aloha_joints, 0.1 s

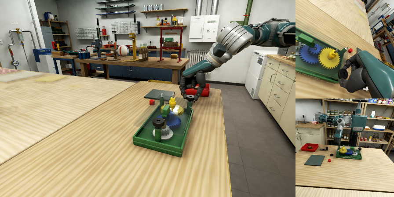R joints 104 73 -103 138 56 -79 81, 437 -210 88, 0 1 -100, 98 -19 0, 12, tips 11 29 124, 16 66 125, 6 45 63, -11 43 56, -22 42 51. Torso joints 656. Base. Camera 383 331 290, 35 -86 -37, -93 -38 -1
[1.816, 1.266, -1.806, 2.413, 0.985, -1.375, 1.411, 0.12, 0.011, 0.029, 0.124, 0.016, 0.066, 0.125, 0.006, 0.045, 0.063, -0.011, 0.043, 0.056, -0.022, 0.042, 0.051, 0.656, 0.000, 0.000, 0.000]

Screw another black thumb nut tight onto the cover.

[1.817, 1.255, -1.806, 2.413, 0.983, -1.384, 1.417, 0.00, 0.021, 0.054, 0.115, 0.018, 0.044, 0.118, 0.006, 0.044, 0.063, -0.011, 0.043, 0.055, -0.021, 0.041, 0.052, 0.656, 0.000, 0.000, 0.000]
